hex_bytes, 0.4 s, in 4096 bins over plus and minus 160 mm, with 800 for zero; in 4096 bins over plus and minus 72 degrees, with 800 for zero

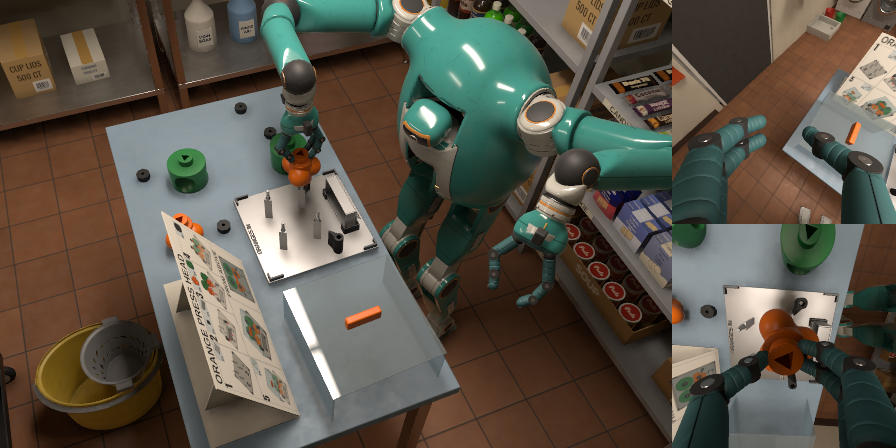R -47 1163 1095, 0 100 1, 86 0 50, 29, tips 0 -23 145, 12 23 146, -12 23 146. L 337 997 624, -39 74 -55, -82 -1 57, 39, tips 0 29 146, 12 -27 147, -12 -27 147. Base. Camera 1376, 3 79 61, 100 -3 0

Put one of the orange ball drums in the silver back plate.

80A81B8778037F37F2E3E800800800800800800800800800800800800800800800AF0800800800800800800800800800800800800
